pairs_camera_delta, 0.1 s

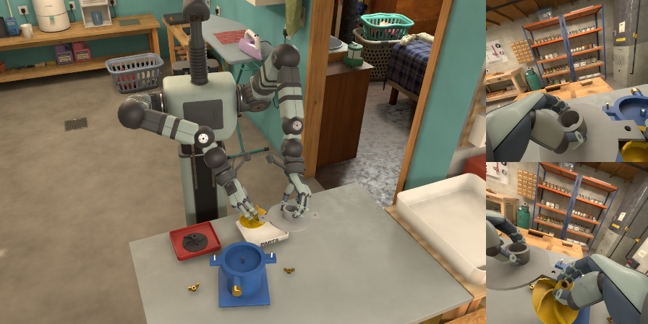R 30 151 1281, 55 71 43, 7 48 -87, 12, tips 12 26 104, 20 48 105, 4 52 106, -8 36 47. L 142 148 1274, -38 92 7, -65 -32 69, 36, tips 16 -15 104, 19 -64 105, 5 -63 105, -8 -36 46. Base. Camera 1043, -1 -82 -57

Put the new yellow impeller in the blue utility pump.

R: position x=-13 y=+25 z=-41 rotation rx=-0.2 ry=+2.5 rz=+1.2 grip=-12 thumb thumb_x=+3 thumb_y=+17 thumb_z=-6 index index_x=-1 index_y=-6 index_z=-2 middle middle_x=+0 middle_y=-10 middle_z=-5 ring ring_x=+0 ring_y=+0 ring_z=+1 | L: position x=+0 y=+0 z=+1 rotation rx=+0.2 ry=+0.2 rz=-0.1 grip=-15 thumb thumb_x=+0 thumb_y=-30 thumb_z=-10 index index_x=-1 index_y=+15 index_z=-4 middle middle_x=+0 middle_y=+15 middle_z=-5 ring ring_x=+0 ring_y=+0 ring_z=+0 | base forward=+0 left=+0 turn_left=+0.0
